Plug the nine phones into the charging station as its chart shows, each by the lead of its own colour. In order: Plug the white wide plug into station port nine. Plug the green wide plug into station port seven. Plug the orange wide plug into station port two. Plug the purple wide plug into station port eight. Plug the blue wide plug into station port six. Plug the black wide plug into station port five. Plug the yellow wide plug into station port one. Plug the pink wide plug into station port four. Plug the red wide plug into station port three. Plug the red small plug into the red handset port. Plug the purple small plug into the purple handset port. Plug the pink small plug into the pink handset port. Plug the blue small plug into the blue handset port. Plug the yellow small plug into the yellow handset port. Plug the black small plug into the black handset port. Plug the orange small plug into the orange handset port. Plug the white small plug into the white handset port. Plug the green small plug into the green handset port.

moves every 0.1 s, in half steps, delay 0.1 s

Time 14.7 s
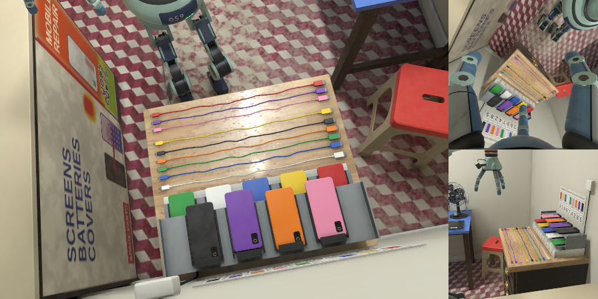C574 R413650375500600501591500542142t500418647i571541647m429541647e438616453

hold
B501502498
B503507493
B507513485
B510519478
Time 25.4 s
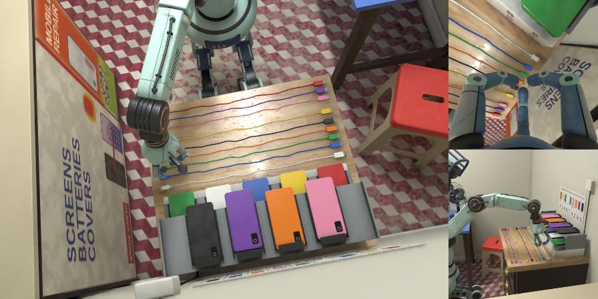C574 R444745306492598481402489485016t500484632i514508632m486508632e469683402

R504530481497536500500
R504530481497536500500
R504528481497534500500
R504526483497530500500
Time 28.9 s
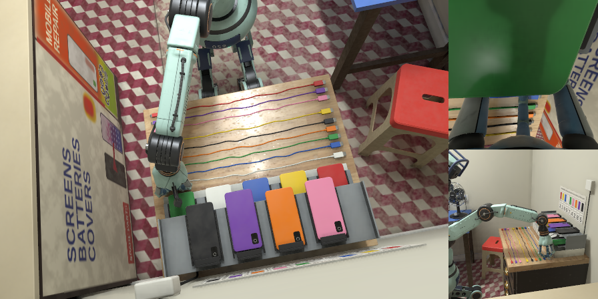C574 R443765296485597484404489524001t500490633i504502632m491505633e468696391

R498486506501504498500t500504498i498499498m504498498
R498472520500514500500
R496464537500522500500
R494464543500524500500t500503498
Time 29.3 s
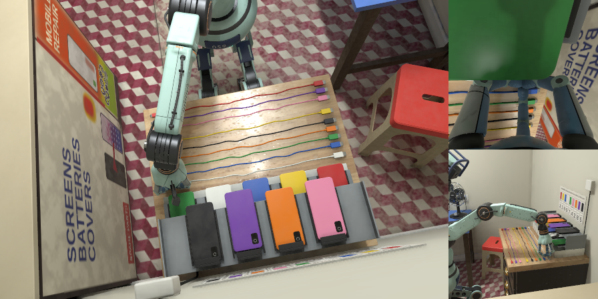C574 R443762298484598485405489528000t500491633i505502632m492504633e469693393

R493470537500522500500
R498482523501514498500t500502498i497499498
hold
hold
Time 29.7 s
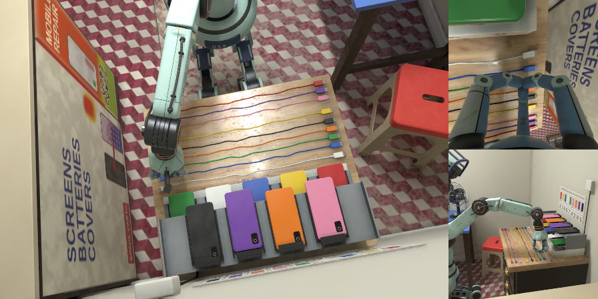C574 R442755306482598487410490542000t500491633i505502632m492504633e470686399

R500500500502500501500
R500500500
Ri497500498
R500500500500502500500t500502498
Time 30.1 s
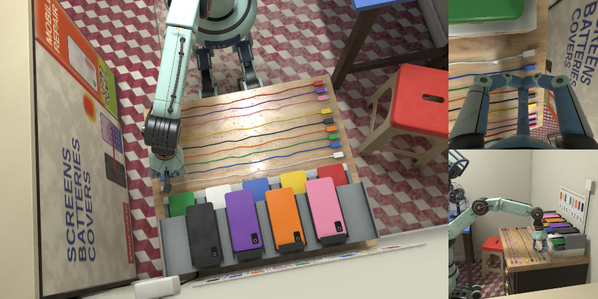C574 R442755306482598488410489543000t500491633i505502632m492504633e470686398

R500500500498512503500t500499499i500501499m500500499
R501498498495524507500t500495499i506504500m497502499
R501498498497530508500t500492500i509506501m494503500
R501498498497532508500
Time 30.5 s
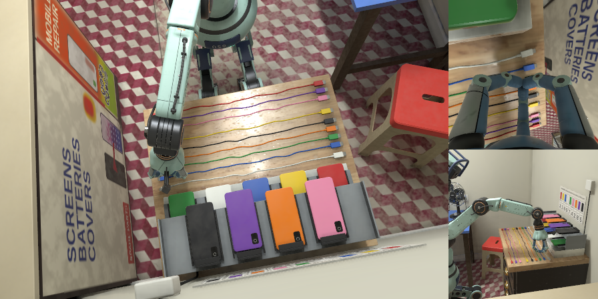C574 R442755305479597488415488551003t500489632i506504632m491505632e471686398

R501500498497530508500
R500500500497526508500t500499500
R500500500498518506500m499501500
R500500500499506502500t500501500
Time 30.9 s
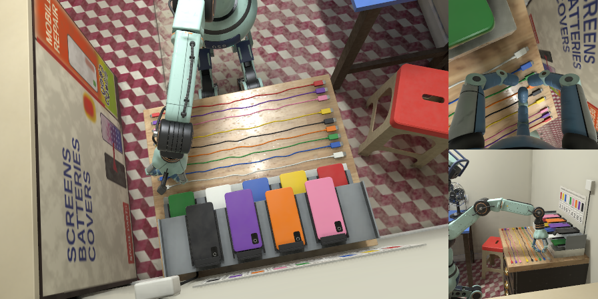C574 R442755305470595492431484570017t500483632i514509633m486507633e472688397

Ri500499500
hold
hold
R496518495500504500500
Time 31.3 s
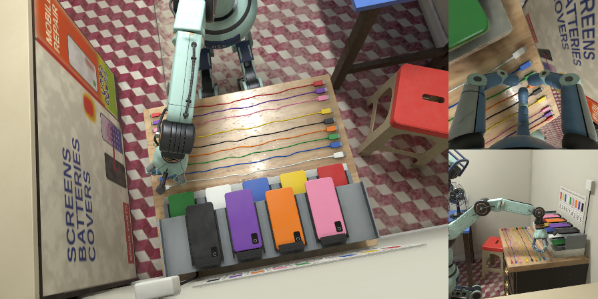C574 R442755305470595492432484571017t500484633i514508633m486508633e472688397

R493536493500508500500
R491542491500510500500
R493538493500508500500
R496528495500506500500
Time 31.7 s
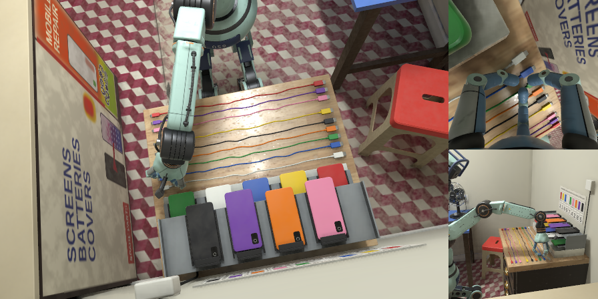C574 R440763304469595494436484575017t500484633i514508633m486508633e472692393

R498520499
R500510500
hold
hold
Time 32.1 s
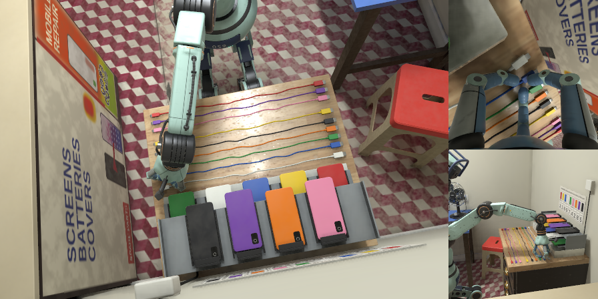C574 R440765304469595494437484576016t500484632i514508633m486508632e471693393

Rt500504500i496498500m503498501
Rt500505500
Ri495498500m504498500
Rt500499500i496498500m504497500
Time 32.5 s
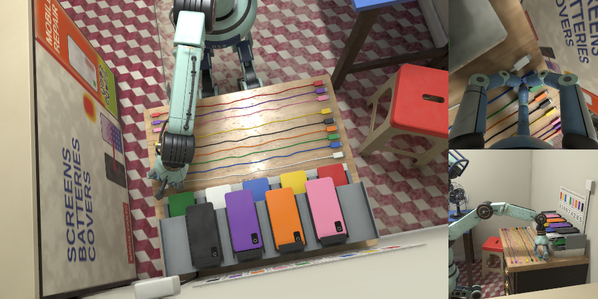C574 R440765304469595494437484576010t500487633i512507632m489507632e471693393

R500508500i496498500m504497500
Rt500499500m504497501
Ri496498501m504498500
Rm504497500
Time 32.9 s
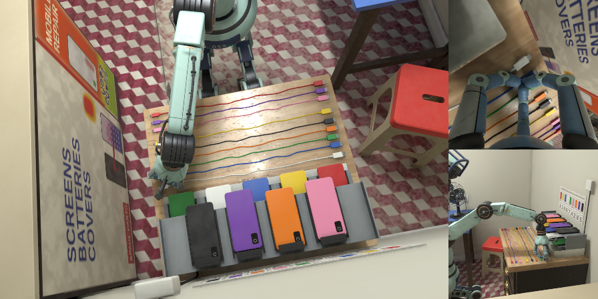C574 R440765304469595494437484576006t500486633i509505632m493504633e471693393

Rm500500499
Rt500503498i498499499m504498497
Rt500506497i495497497m507496495
Rt500508495i492496494m510494492
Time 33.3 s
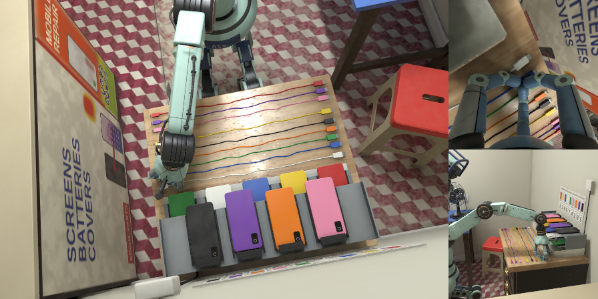C574 R440765304469595494437484576004t500487633i508504630m494504633e471693393

Ri493496496
hold
hold
R500498500
R500486500
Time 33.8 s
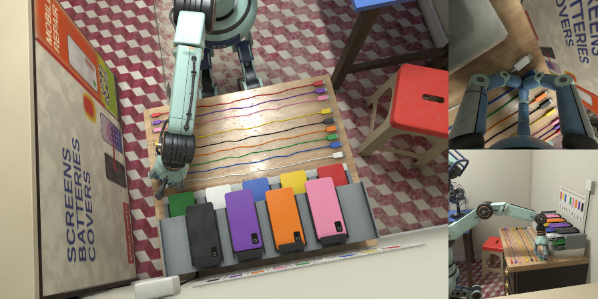C574 R440765304469595494437484576003t500488632i507504630m494504632e471693393

R500468500t500505497i494497497m508495494
R500452500t500504498i496499498m507496495
R500448500
R500452500m508496495
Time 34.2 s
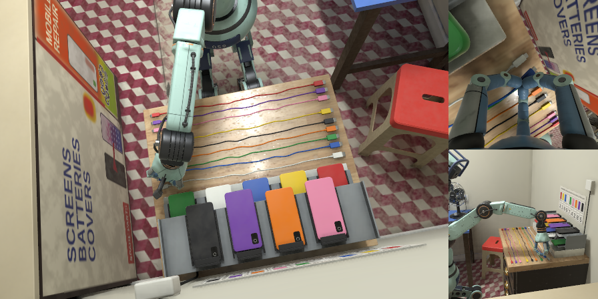C574 R440757304469595494437484576001t500489632i507503631m494503633e471692394

R500470500
hold
hold
hold
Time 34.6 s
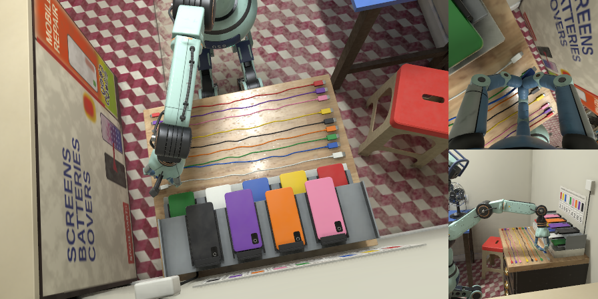C574 R440752304469595494437484576001t500489632i507503631m494503633e471692394

hold
R498500523500504500500
R495504548500510503500
R493504569500516503500t500505497i495498497m508495494
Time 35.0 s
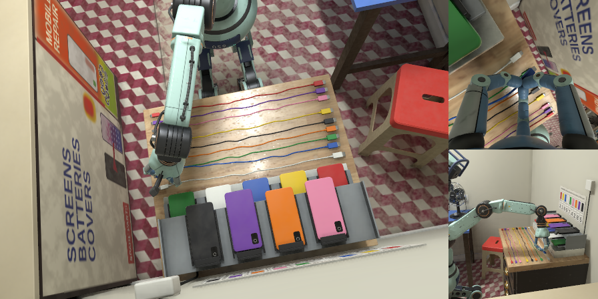C574 R439752307469595495439484578001t500489632i507503631m494504633e472687398

R494508577500518503500i494497496m509494493
R494508581500516503500t500506496i493497495m510494492
R493510579500516503500t500507496i492497495m511494492
R493516571500516503500
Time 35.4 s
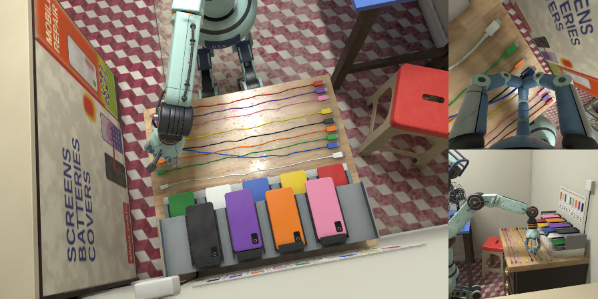C574 R438754324466594498449483585001t500489632i507503631m494503633e474675410

R494524564502514501500
R496534544i492496494m511493491
R498540523t500505497i494498497m509495494
R501536508500502500500
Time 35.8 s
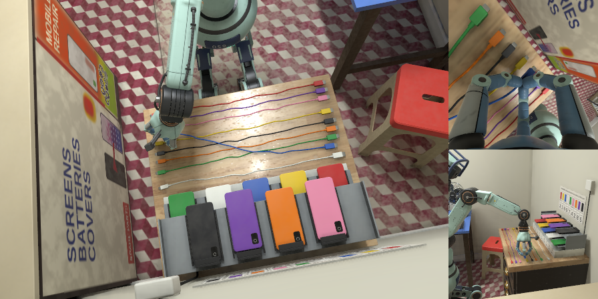C574 R437760336465594501456483588001t500490633i507503631m494504634e475672415

R500524503
R500512500i494497496m509494493
hold
Rt500506496
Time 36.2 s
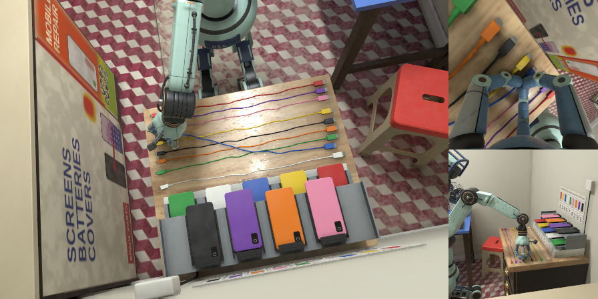C574 R437764337465594501457483589001t500489633i507503632m494503634e475672415

Rt500507495i493497495m510494492
Ri492497495m511494491
Rt500504496i496499497m506496494
Rt500498498i503503500m498501497
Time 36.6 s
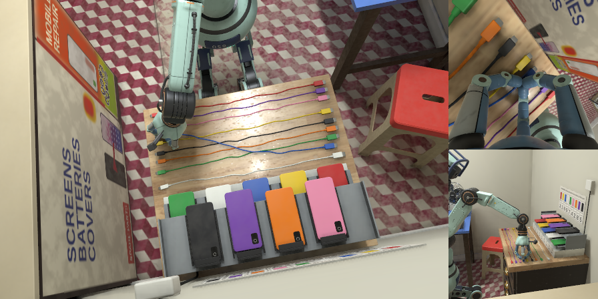C574 R437764337465594501457483589001t500489633i507503631m494504634e475672415

Rt500494499i507505501m492505498
Rt500493500i508506502m491505499
Rm490505501
Rt500497501i503502501m492504501
